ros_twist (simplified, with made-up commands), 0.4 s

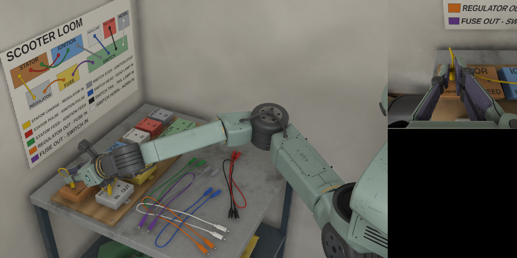R 952 171 83, 82 15 -55, 18 -98 0, 10. Base. Camera 67 708 892, 53 -64 -56, -77 -64 -1

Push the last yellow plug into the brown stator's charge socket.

twist: {linear: {x: -0.005, y: -0.002, z: -0.004}, angular: {x: 0.00, y: 0.00, z: 0.00}}
gripper: {position: 0.000}
cmd_vel: {linear: {x: 0.000, y: 0.000}, angular: {z: 0.000}}
